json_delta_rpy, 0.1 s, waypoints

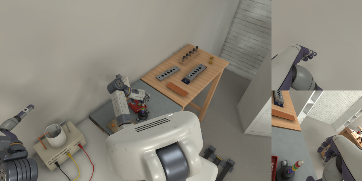R 408 -533 174, -17 -15 -97, -75 -62 23, 43, tips 15 7 119, 15 86 119, 6 44 74, -10 40 66, -21 39 60. L 555 24 621, 51 -86 -3, -85 -50 -16, 96, tips 15 12 123, 21 -106 124, 4 -106 125, -13 -107 122, -28 -104 102. Base. Camera 22 145 1098, 37 -58 -73, -85 -53 0

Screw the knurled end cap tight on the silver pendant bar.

{"right": {"position": {"x": -1.1, "y": 11.1, "z": 15.0}, "rotation": {"roll": -3.6, "pitch": 4.5, "yaw": 13.1}, "thumb": {"thumb_x": -1.0, "thumb_y": 0.8, "thumb_z": -0.8}, "index": {"index_x": -0.1, "index_y": 0.2, "index_z": 0.0}, "middle": {"middle_x": 0.0, "middle_y": 0.0, "middle_z": 0.1}, "ring": {"ring_x": 0.0, "ring_y": -0.1, "ring_z": 0.0}, "little": {"little_x": 0.2, "little_y": 0.0, "little_z": 0.1}}, "left": {"position": {"x": -0.4, "y": -0.3, "z": -0.8}}, "base": {"forward": -0.1, "left": -0.5, "turn_left": 0.0}}
